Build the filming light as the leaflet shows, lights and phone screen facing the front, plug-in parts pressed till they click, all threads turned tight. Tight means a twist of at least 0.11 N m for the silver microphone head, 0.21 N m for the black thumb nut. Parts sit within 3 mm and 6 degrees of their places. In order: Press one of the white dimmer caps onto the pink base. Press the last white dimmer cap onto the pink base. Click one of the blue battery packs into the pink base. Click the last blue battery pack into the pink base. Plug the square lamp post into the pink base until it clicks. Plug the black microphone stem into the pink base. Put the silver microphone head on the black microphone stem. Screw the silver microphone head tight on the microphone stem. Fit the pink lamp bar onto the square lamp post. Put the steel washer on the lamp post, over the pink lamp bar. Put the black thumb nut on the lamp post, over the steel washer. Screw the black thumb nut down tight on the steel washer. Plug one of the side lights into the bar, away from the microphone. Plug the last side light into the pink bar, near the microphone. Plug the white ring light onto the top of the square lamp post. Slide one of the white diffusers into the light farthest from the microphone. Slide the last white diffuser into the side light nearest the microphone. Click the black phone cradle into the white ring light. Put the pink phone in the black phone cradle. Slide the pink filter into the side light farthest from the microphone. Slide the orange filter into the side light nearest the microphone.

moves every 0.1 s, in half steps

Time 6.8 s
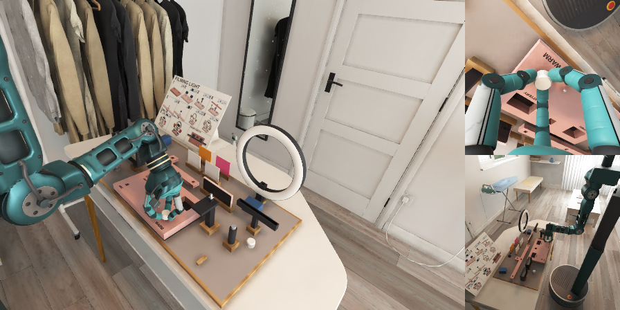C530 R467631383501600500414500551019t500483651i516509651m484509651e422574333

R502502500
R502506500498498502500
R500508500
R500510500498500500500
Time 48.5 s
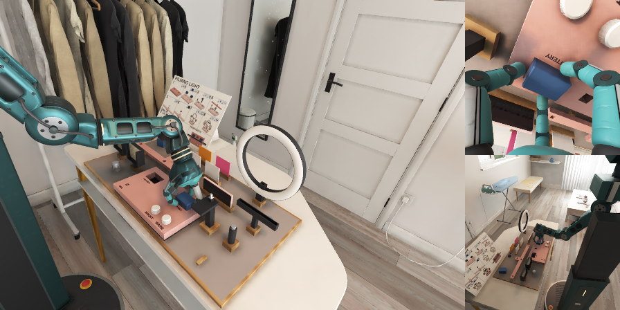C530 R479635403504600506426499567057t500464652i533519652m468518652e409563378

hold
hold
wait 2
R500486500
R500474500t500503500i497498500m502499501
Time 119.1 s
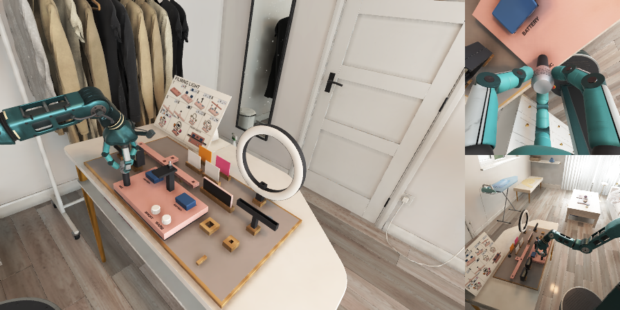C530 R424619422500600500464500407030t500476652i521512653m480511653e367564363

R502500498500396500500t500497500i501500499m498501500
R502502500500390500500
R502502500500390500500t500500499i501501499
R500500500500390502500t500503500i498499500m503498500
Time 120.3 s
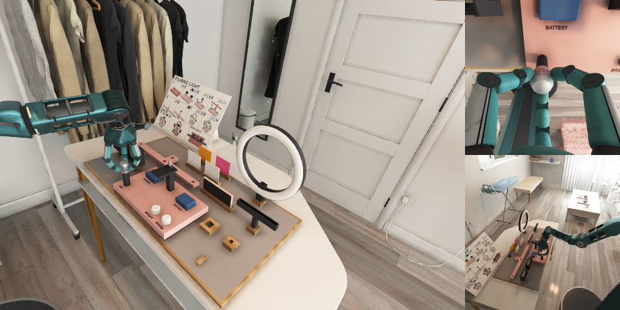C530 R425619421499600499522500402026t500478652i518511651m482511652e375559366

R498498500500610498500t500505498i494497497m507496497
R500498500500604498500t500499500i501500500m499500500
R500498500500536498500t500499500i501501500m499501500
R500498500500448498500t500498500i501501500m499501500
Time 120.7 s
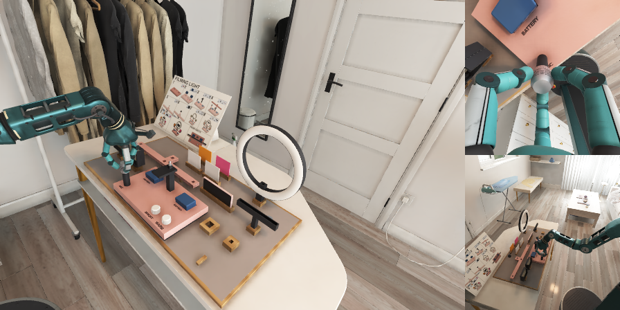C530 R424619421499600500462500407030t500476652i520512652m480511653e367564363

R502500500500400498500t500498500i501501500m498501500
R502500500500390500500t500498500
R502500500500390500500t500499500i501501500
R502500500500390500500t500501501i500500501m502499500
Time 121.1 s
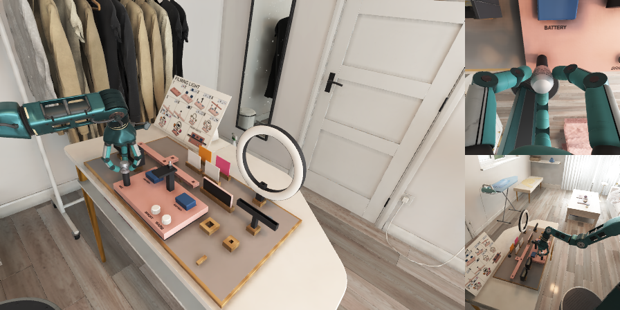C530 R425619421500600499539499408034t500474652i521512652m479512653e377557367

R500500500500392502500t500504501i497498501m503498500
R500498502500396502500t500504500
R500498502500458502500t500503499i496498499m504498499
R500498500500544500500t500508497i490494495m511494495
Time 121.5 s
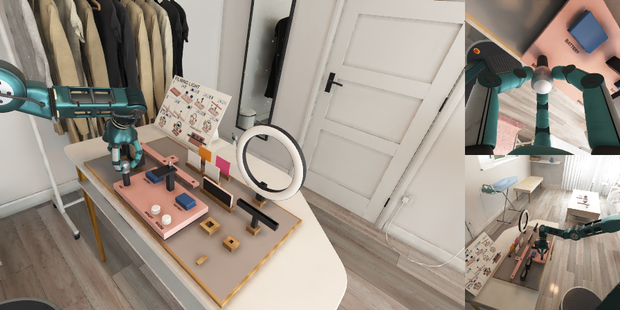C530 R425619422500600500585500448030t500477653i520511653m480512653e388546375

R500498498500594500500t500510495i486492492m517490491
R500498498500608500500t500508496i490494494m514492493
R500498500500612498500t500509496i488494494m514492493
R500498500500612498500t500511495i486492492m516490491
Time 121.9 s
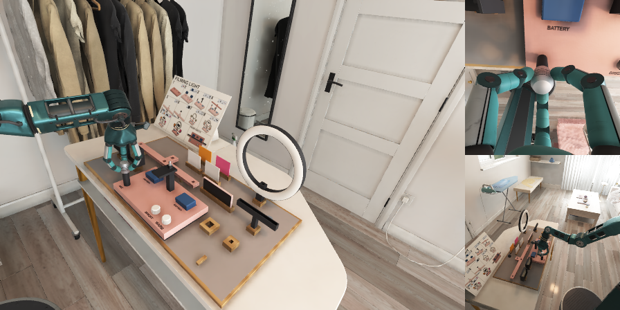C530 R425619421499600499526499403027t500478652i519511652m481511652e376559367

R498498500502612498500t500505498i493496497m508495496
R498498500500610498500t500499500i500500501m500500501
R500496500500552498500i501501500m499501500
R500498500500464498500t500498500i501501500m499501500
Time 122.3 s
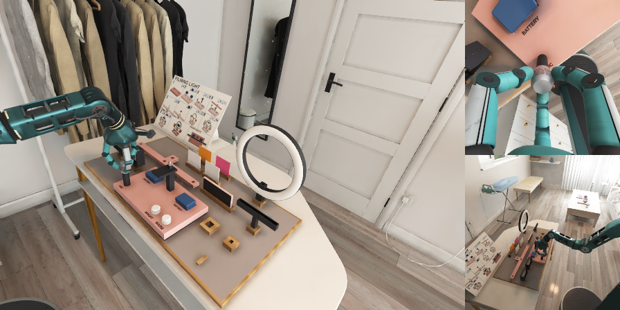C530 R425619421499600500461499408030t500476652i520512653m480511653e367564364

R500500498500408498500t500498500i501501499m498501499
R502500500502390500500t500498500i502501500m497501500
R504500502502390500500t500498500i502501500
R502500502500390500500t500499500i500500501m501500500
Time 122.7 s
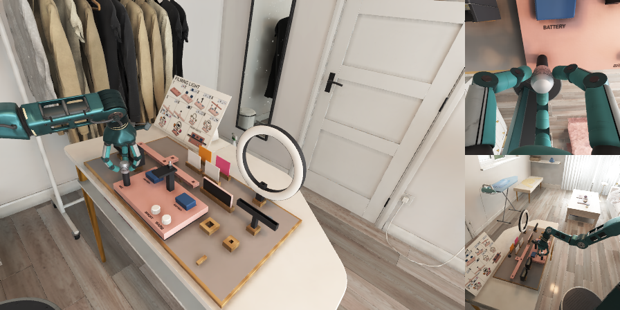C530 R425619421500600500535500406035t500474652i522513652m478513653e377558367

R500500500500390500500t500504500i496498500m504498500
R500498500500394502500
R500498500500442502500t500504501
R500498502500526500500t500502499i496497498m504498498
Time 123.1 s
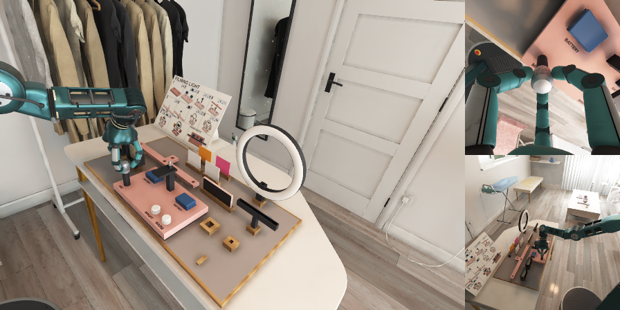C530 R425619421500600500586500449030t500477653i520511653m480511653e388546375

R500500500500586500500t500507497i489494495m512493494
R498498498500608500500t500512494i484491491m518490490
R498498500500612500500t500513494i483490491m519489490
R498498500500612498500t500513494i482490491m518489490
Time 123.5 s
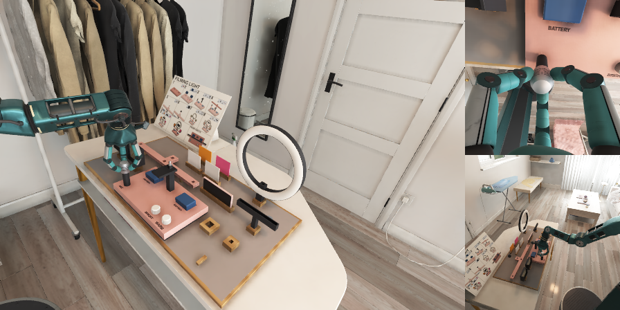C530 R425619421499600499530499405026t500478652i518510652m482511652e377558367

R498498500500610498500t500507497i490494495m510494495
R498498500502610498500t500501500i499500500m501499500
R500496502502568498500t500499500i501501500m499500500
R500498502500482498500t500498500i502501500m499501500
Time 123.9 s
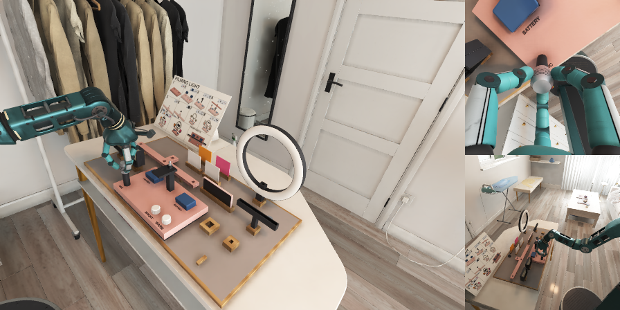C530 R425619421499600500461499408029t500476652i519511652m481511653e367564363

R500500500500416498500t500498500m498501500
R502500500500392498500t500497500i501501500m497501500
R504500500500390500500t500498500i501501500
R502500500500390502500t500500499
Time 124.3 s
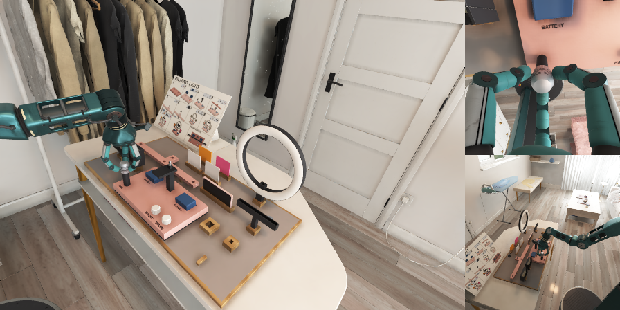C530 R425619421500600499531499405035t500473652i521512652m479512653e376558367

R500498500502392502500t500505500i497498500m503498500
R500498502502394500500t500504500m504498500
R502498502500410500500t500503501
R500498500500452502500t500501499i497498498m503498498
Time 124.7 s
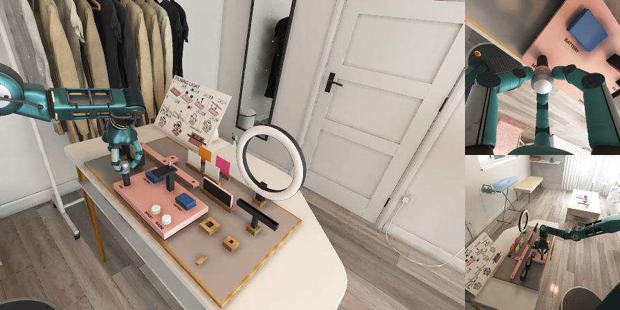C530 R425619421500600500588500453030t500476652i520512653m480511653e388545376

R500498500500486502500t500507497i490494495m510494495
Rt500509495i487492493m514492492
hold
R500498500500518500500t500508497m513493494
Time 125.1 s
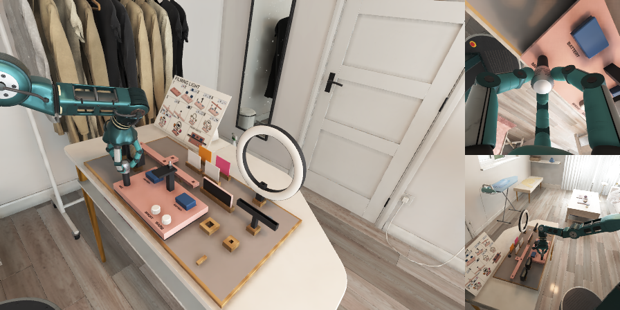C530 R425619421499600500591501459027t500478651i519511652m481511652e390542377

R500498500500558498500
R500498500500592498500
R500498498500606500500
R500498498500610500500t500510496i486492493m515491492
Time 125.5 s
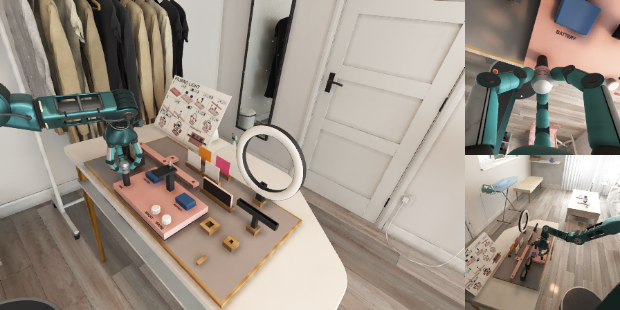C530 R425619421500600500553500415027t500478651i518511652m481511652e380555369

R500498500500610500500t500512495i484491492m517490491
R498498500500610498500t500508497i489494495m512493495
R498498498500610498500t500501499i497499499m503498499
R498498500500584498500t500499500i501500500m499500500
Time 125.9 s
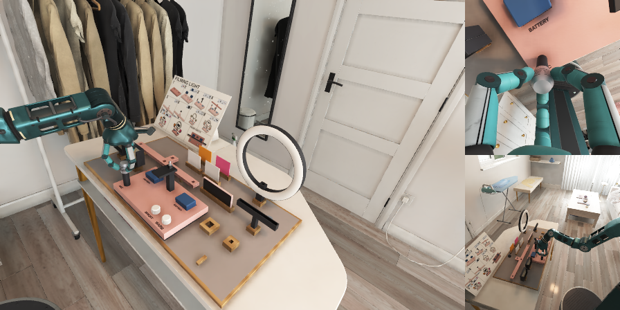C530 R425619421500600500472499404028t500477652i519511652m481511652e368564364

R500498500500500500500t500498500i501501500m499501500
R500500500500424500500t500498500i501501500m498501500
R500500498500394500500t500498500i501501500
R500500500500388500500
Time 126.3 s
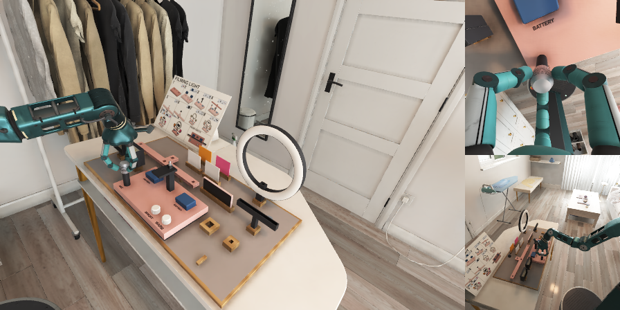C530 R425619421500600499506499400033t500475652i521512652m479512653e372561365

R500500502500388502500
R500500500500390502500t500502501i497498500m503498500
R500500500500394502500t500503501
R500498500500414502500t500504501
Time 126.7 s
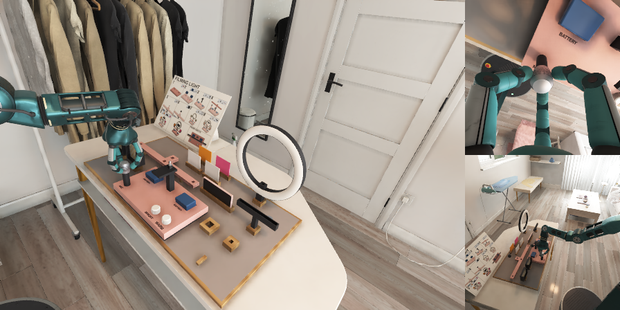C530 R425619421501600500578499437030t500475653i520511653m480511653e385549373

R500498500500492502500t500503499i496498498m504497498
R500500500500568500500t500508496i489494494m512493494
R498498498500602500500t500510495i486492493m515491492
R498498500500610500500t500512494i485491492m517490491
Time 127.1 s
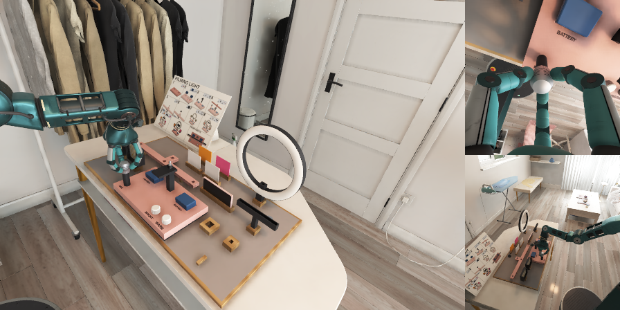C530 R425619421500600499557499418027t500477652i518511652m482511652e381554369

R498498500500612500500t500514494i483490491m518490490
R498498500500612498500t500510496i487493494m514492493
R498498500500612498500t500503499i496498498m505497498
R500496502502598498500t500499500i501500500m499500500
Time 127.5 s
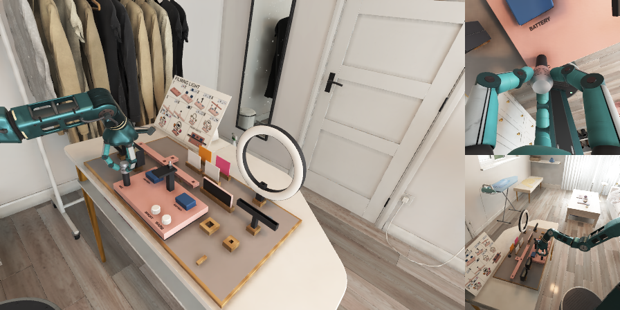C530 R425619421499600499477498403027t500477652i518511652m482510652e369563364

R500498502502520498500t500499500i501501500m499501500
R500500500500436498500t500498500i501501500m498501500
R502500500500398498500t500498500i501501500m498501500
R502500500500390500500t500498500m498501500
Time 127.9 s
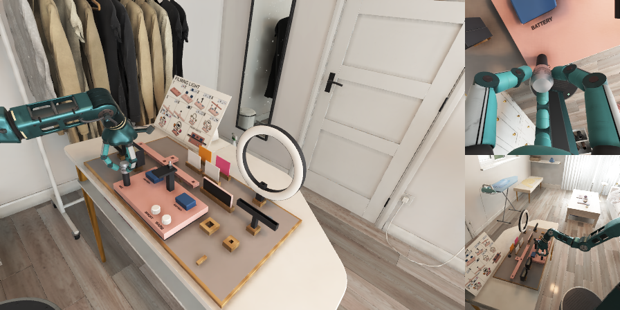C530 R425619421500600499502499400032t500474652i521512652m480512652e372562365

R502500500500388500500t500499500
R502498500502390500500t500503500i498499500m502499500
R500498502502392502500t500505500i497498500m503498500
R500498502500404502500t500505500
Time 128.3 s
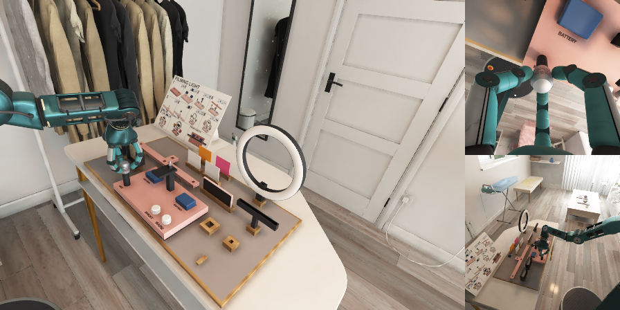C530 R425619421500600500575500434031t500476653i520512652m480511652e385550372

R500498500500474502500t500503498i496498498m504498498
R500500500500556500500t500507496i489494494m511493494
R500500498500600500500t500510495i486492493m515491492
R498498498500610500500i488493494m514492493
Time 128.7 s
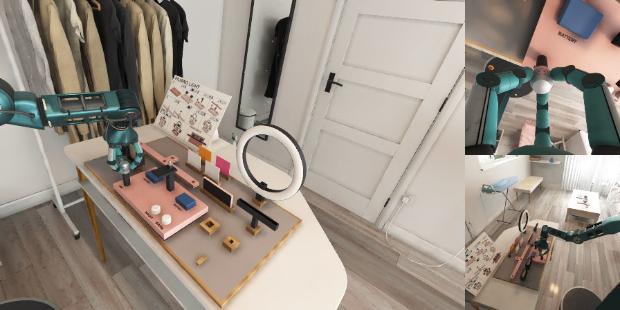C530 R425619421500600500560500420027t500477652i518511651m482511652e382554370

R498498500500612500500t500512496i487492494m514492493
R500500502500612498500t500511496i488493494m512493494
R500500502500612498500t500504499i494497498m505497498
R500500502500608498500t500499500i500500499m499500500
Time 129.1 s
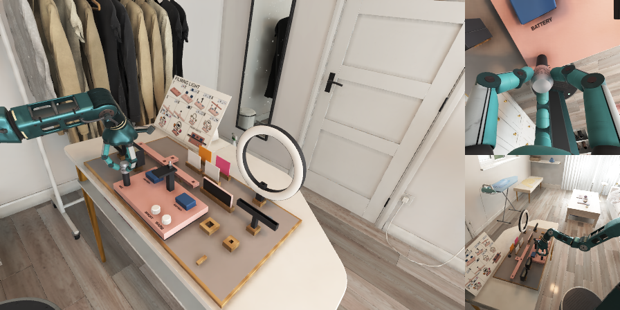C530 R425619421499600499480499402027t500477652i519511651m482510652e369563364

Rt500498500i501501500
R500500502500502498500i501501500m499501500
R500500500500472500500t500498500i501500500
R500500500500464500500t500499500
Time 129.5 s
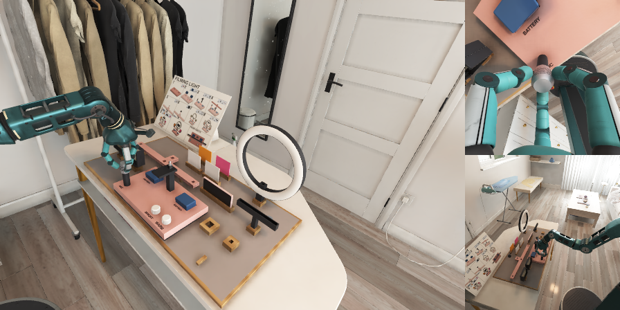C530 R425619421500600500465500406032t500475652i521512652m480512652e367564363

R502500500500464500500
R500500500500462500500
R500500498500438500500m500500499
R500500498500408500500
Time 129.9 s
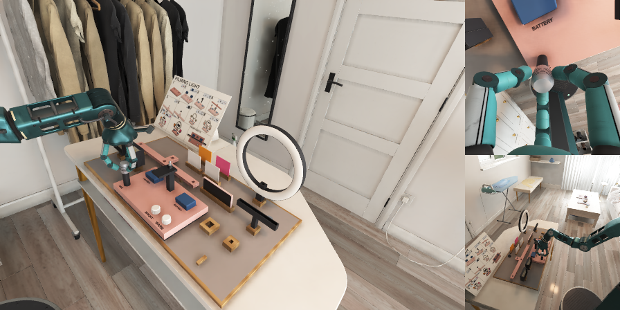C530 R425619421500600500500500400033t500474652i521512652m480512652e372562364

R502500500500394502500i501500500m498501500
R502500500500390502500t500501500i500500501m499500501
R502500502500392500500t500504500i497498501m502499501
R500500502500396500500
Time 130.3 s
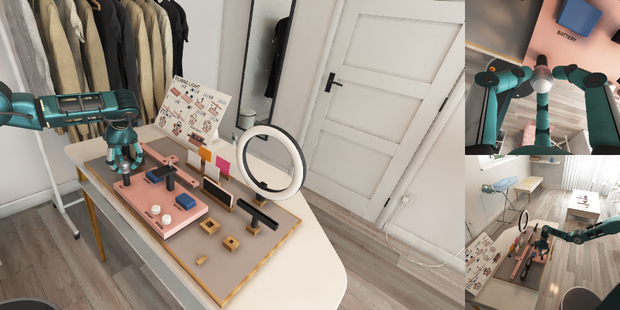C530 R425619421501600500573499431032t500475652i521512653m479512652e384551372

R498498500500458502500t500501500i499499499m501500500
R500498500500544502500t500504498i494496496m506496497
R500498498500594500500t500509496i487492493m513492493
R498498498500608500500t500512494i485491492m516491491
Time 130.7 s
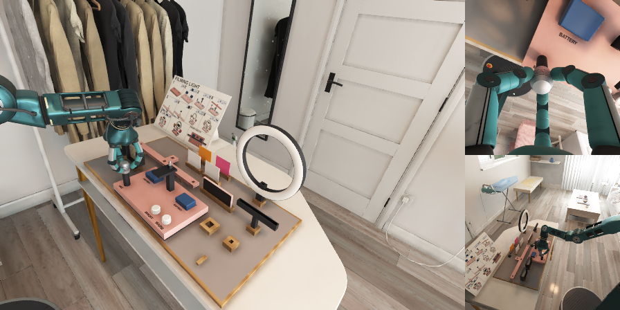C530 R425619421500600499563499422028t500477652i518511651m481511652e382553370

R498498500500610500500t500514494i484491492m516490491
R498498500500612498500t500513494i485491492m514492492
R500500500500612498500t500506498i492496497m507496497
R500500500500612498500t500499500i499500500m499500500
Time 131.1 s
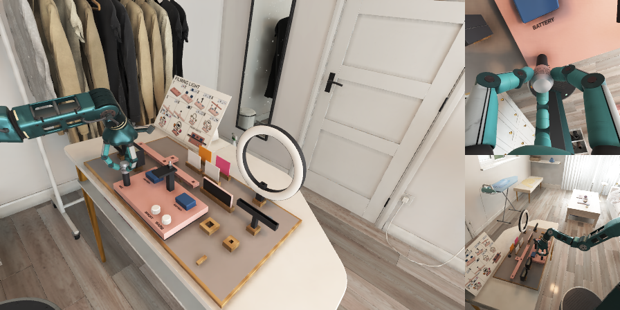C530 R425619421499600499485499401027t500477652i518511651m482510651e370563364

R498500500500466500500i501500500m499501500
Rt500499500i501501500m498501500
Rt500500499i501501499
R502500500502490500500
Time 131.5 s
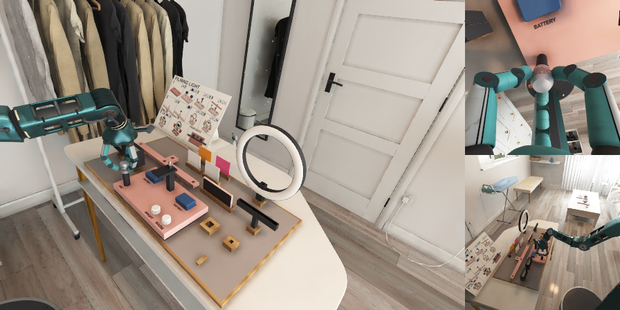C530 R425619421499600499500499400031t500475652i520512652m480512651e372562365

Rt500499500
Rt500503501i498499501m501499501
R500498502502500498500
R502500502502502498500t500504500i501500501m502499501
